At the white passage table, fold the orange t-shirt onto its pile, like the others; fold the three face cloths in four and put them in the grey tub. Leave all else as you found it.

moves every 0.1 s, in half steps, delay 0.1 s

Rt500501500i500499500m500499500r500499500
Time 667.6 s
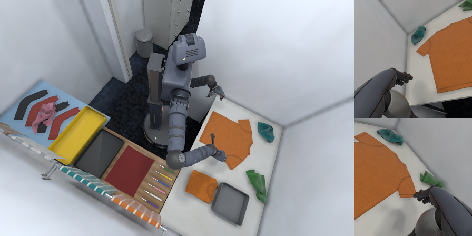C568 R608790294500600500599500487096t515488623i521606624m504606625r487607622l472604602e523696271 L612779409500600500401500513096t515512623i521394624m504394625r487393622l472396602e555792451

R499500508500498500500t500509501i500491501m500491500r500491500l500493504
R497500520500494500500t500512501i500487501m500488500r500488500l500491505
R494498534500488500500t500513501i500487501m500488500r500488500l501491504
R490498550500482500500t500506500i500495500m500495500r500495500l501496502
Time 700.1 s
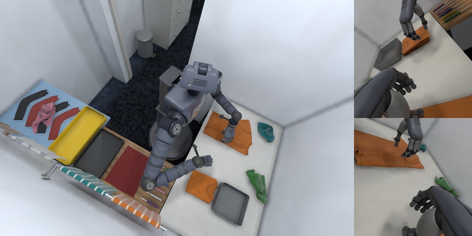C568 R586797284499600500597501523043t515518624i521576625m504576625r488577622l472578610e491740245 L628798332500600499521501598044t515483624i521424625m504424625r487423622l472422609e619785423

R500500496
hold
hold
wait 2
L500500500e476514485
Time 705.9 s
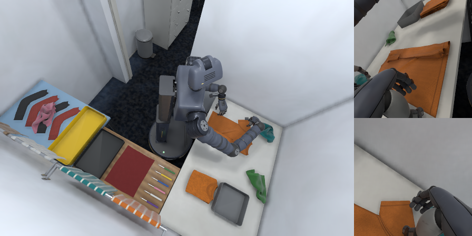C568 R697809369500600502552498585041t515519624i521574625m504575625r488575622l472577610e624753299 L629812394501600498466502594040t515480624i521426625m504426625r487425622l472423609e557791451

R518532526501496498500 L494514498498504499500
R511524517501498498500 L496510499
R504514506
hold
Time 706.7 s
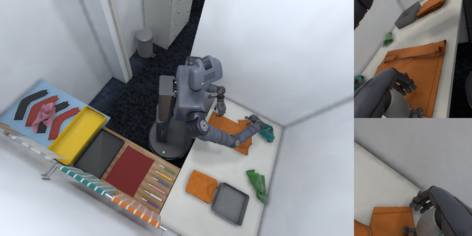C568 R702816375501600502549497587041t515519624i521574625m504575625r488575622l472577610e626754311 L628816393501600497469503595040t515480624i521426625m504426625r487425622l472423609e555791451

R500506500 L500506500
R499510502 L498510499
R497514501 L497514501
R498516499 L499516502e494502493
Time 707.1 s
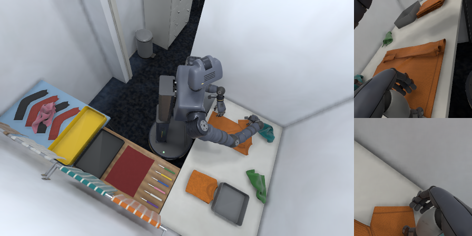C568 R702818375501600502549497587041t515519624i521574625m504575625r488575622l472577610e626754312 L627818393501600497469503595040t515480624i521426625m504426625r487425622l472423609e555791451

R500518500 L500518500
R499518502 L500520500
R497518501 L499520502
R498518499 L497518501
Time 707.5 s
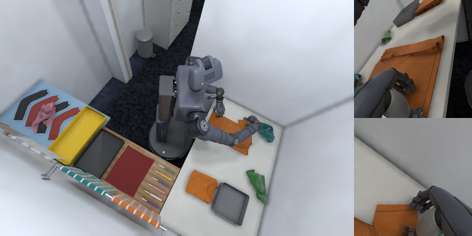C568 R702822375501600502549497587041t515519624i521574625m504575625r488575622l472577610e625755314 L627822393501600497469503595040t515480624i521426625m504426625r487425622l472423609e553792450

R498516499 L498514499
R500512500 L500510500
R500508500 L500508500
hold
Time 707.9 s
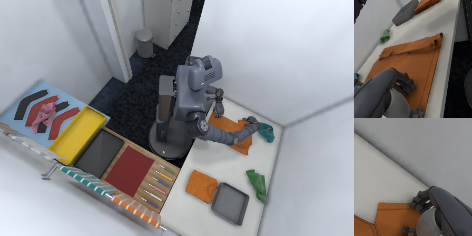C568 R702824375501600502549497587041t515519624i521574625m504575625r488575622l472577610e625756316 L627824393501600497469503595040t515481624i521426625m504426625r487425622l472423609e552792451

R500506500
hold
Rt501501500
hold
Rt501504500i500496500m500496500r500496500l500498500 Lt500497500i500504500m500504500r500505500l501505500
R499506497t501505500i500495500m500495500r500495500l500497500 L503504499t500496500i500505500m500505500r500506500
R498506495i500495500m500495500r500495500l500497500 L503504497i500505500m500505500r500506500l500505500
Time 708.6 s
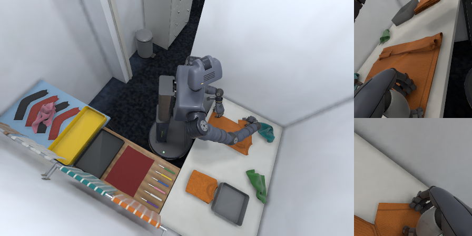C568 R702824375501600502549497587038t515519624i521572625m504573625r488573622l472576610e625756316 L627825393501600498469503595038t515480624i521428625m504428625r487428622l472425609e552792450

R496506494t500505500i500495500m500495500r500495500l500497500 L502504494t500496500i500505500m500505500r500506500l500505500
R496506494t500505500i500495500m500495500r500495500l500496500 L502504494t500496500i500505500m500505500r500506500l500505500
R498506495i500495500m500495500r500495500l500496500 L502506494t500495500i500505500m500505500r500506500l500505500
R498506495t501505500i500495500m500495500r500495500l500495500 L503506492t500495500i500506500m500506500r500506500l500505500
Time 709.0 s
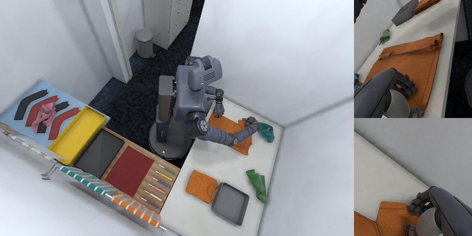C568 R701825374501600502549497587027t514524624i521566625m504566625r488566622l472572610e624756315 L628824392501600498469503595030t515479624i521434626m504434626r487436622l472432609e553792450

R498506495t501505500i500495500m500495500r500495500l500495500 L503506492t500494500i500506500m500506500r500506500l500505500
R498506493t501505500i500495500m500495500r500495500l500494500 L502506494t500494500i500506500m500506500r500506500l500505500
R496506492t501505500i500495500m500495500r500495500l500494500 L502506494t500493500i500506500m500506500r500506499l500505500
R496506494t500505500i500494500m500495500r500495500l500493500 L502506494t501493500i500506500m500506500r500506499l500505500
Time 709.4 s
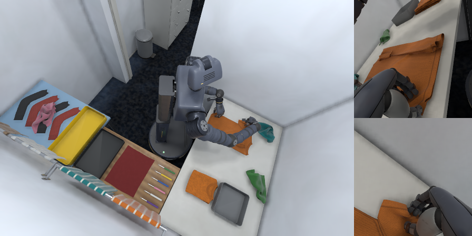C568 R700824373501600502549497587017t515528625i521560626m504560626r488560622l472565610e624757313 L628824391501600498469503595020t514475625i521440626m504441626r487443622l472438609e553792449

R498506495t500505500i500494500m500494500r500495500l501493500 L502506494t501492499i500507499m500506499r500506500l500505500
R498506495t500505500i500494500m500494500r500495500l501493499 L502506494t501492499i500507499m500506499r500505500l500505500
R496508494t500506500i500494500m500494500r500495500l500493499 L502506494t500492499i500506499m500506499r500505500l500505500
R496508494t500506500i500493499m500494500r500495500l500494500 L502506494t500494500i500505499m500505500l500505500
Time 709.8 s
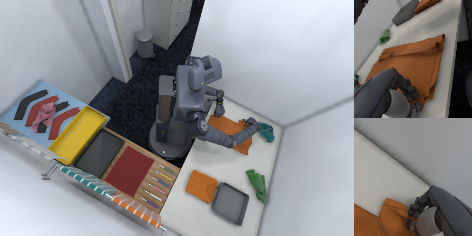C568 R700824373502600502549497587005t515533625i521553626m504553626r488554622l473556609e623757312 L628825390501600498469503595005t515468624i521448625m504448625r487450622l472445609e554792448

R498508495t500507499i500494498m500494499r500495500l500495500 Lt500494500i500505499m500505500l501505500
Rt500508499r500496500l500496500 Lt501491498m500502499l501504500
Rt501511497i499495498m500497498 L501506498t503472489i498514494m501507496
Rt504529488i498485494m500492496 Lt506457477i497523488m501512493
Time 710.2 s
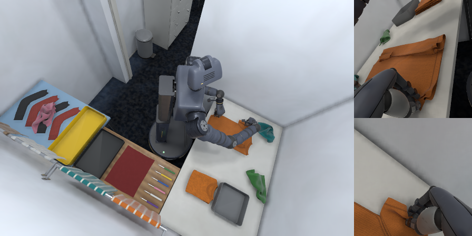C568 R700824372502600502549497587000t514536626i522550625m504550626r487548622l472550609e623758311 L628824390501600497469503595000t515466625i521451625m504451625r487453622l473450609e554792448

Rt506543476i497476488m501487493 Lt507453472i497525486m501514492
Rt508546471i498472485m502486492 Li496525486
Rt508546471m502486492 Lm500514492
Ri497473485 Li497526485
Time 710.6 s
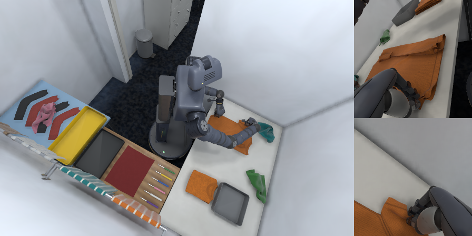C568 R700825372502600502549497587000t514539624i521550625m503549626r487547622l472549609e623758311 L628825389501600497469503595000t515465625i521451625m505452625r487453622l473451609e554792448

Rt508544472
Lm502514492
Rt508545472m502485492
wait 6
R499500497e503494492 L502502501499502502500
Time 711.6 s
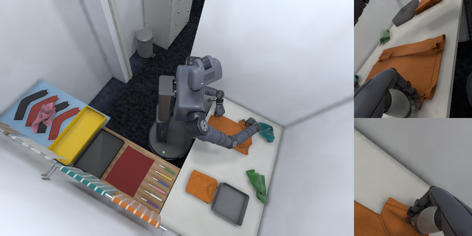C568 R700825372502600503549497587000t514540624i522550626m503548626r487547622l472549609e623758311 L628825389501600497469503595000t515464624i521450625m503452625r487453622l473451609e554792448

R500494496 L502498501501506503500
R500484496 L500492500502508501500
R498474495499500502500 L498486499503510499500t507454472
R493466489497500501500 L496482499502512501500
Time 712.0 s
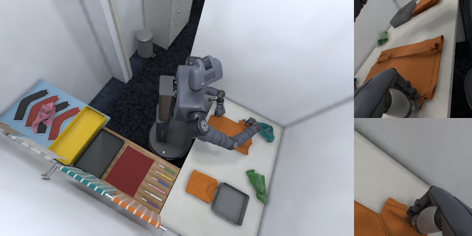C568 R699822371501600502549498587000t514540624i522550626m503548626r487547622l472549609e624757308 L628823389501600498473502596000t515464624i521450625m503453625r487453622l473451609e556792449

R492464486497500501500 L495482496502514501500
R492468480 L498482495502514501500
R491470479 L495482496502514501500
R487472476 L494482493504516500500
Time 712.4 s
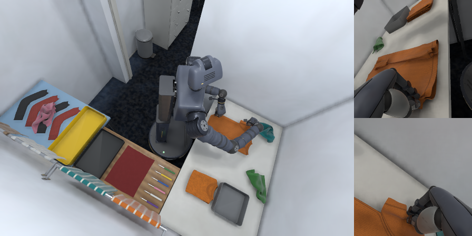C568 R698815368500600501549499587000t514541624i522550626m503548626r487547622l472549609e624755302 L628819389500600500484500599000t515464624i521450625m503453625r487453622l473451609e560791450

R486474474503500499500 L492484493507518498500e523500496
R485476471505500498500 L493486491507518498500e522500493
R486480469 L492488488507518498500
R486482469504500500500 L492488488508516496500
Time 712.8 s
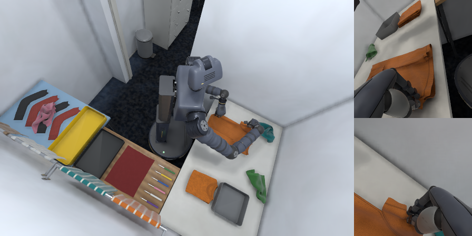C568 R695809362502600503549497587000t514541624i522550626m503548626r487547622l472549609e621754293 L626816387502600504497496600000t515464624i521450625m503453625r487453622l473451609e565791449

R484484468504500500500 L490490488507516498500
R483486466505500498500 L488490487507516498500t507454472
R483490466505500498500 L488492485510516497500
R483494466508500496500 L487496483512514496500
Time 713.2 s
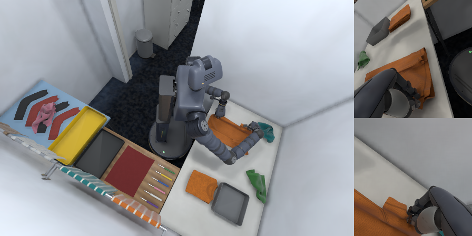C568 R691806355503600506549493587000t514541624i522550626m503548626r487547622l472549609e617755284 L624814385505599510509490599000t515464624i521450625m503453625r487453622l473451609e569791449

R483498464510500495500e471502457 L485498482515512495500
R482504461514502492500 L484500479518510492500
R482510463518502492500 L483502477521506491500e524496487
R483512466520502492500 L482504474523506489500e534490494
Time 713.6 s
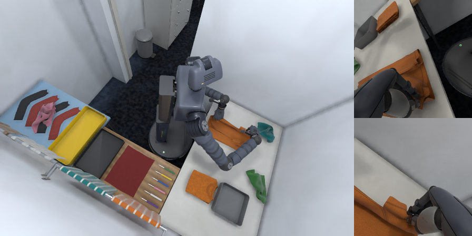C568 R688806347508599515549483585000t514541624i522550626m503548626r487547622l472549609e610756275 L621814381511597522517477596000t515464624i521450625m503453625r487453622l473451609e573790446

R485514467518502492500 L484504475523506489500e541486494
R485518467518504492500 L483506477522504491500e544486491
R486520469518504492500 L484506479522504491500e543486486
R485522471518502492500 L486508480521504491500e542486484
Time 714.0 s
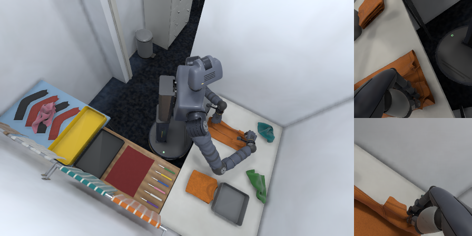C568 R684809340515595529549468581000t514541624i522550626m503548626r487547622l472549609e600760268 L618815376519590538518458589000t515464624i521450625m503453625r487453622l473451609e582788444

R488526470517502494500 L486512480518502492500i497527485e539486482
R489530472515504493500 L486516480517502494500e530490477
R489530477515502493500 L489516483517502495500e522492474
R490530481513502494500 L492514486515502495500
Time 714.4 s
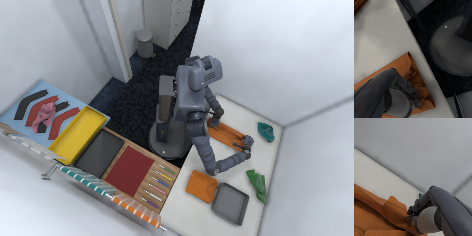C568 R682815334521589540549455575000t514541624i522550626m503548626r487547622l472549609e592766267 L615817372525582551517445582000t515464624i521450625m503453625r487453622l473451609e590785440

R492528486510502495500 L493512489510502495500
R495522492508502496500 L495510492508502496500
R498514495505500498500 L496508494505502498500
R499508497 L498506499503500499500
